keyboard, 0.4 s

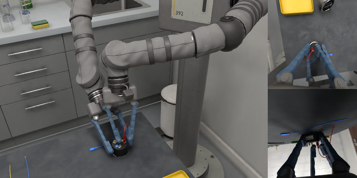R -65 626 623, 40 58 -71, 87 0 49, 50. L -47 586 622, 6 94 -34, -98 0 -18, 18. Camera 647, -2 55 84, 100 3 0

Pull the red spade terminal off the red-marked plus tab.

R> x10 L> d1 w1 q1 j1 x18
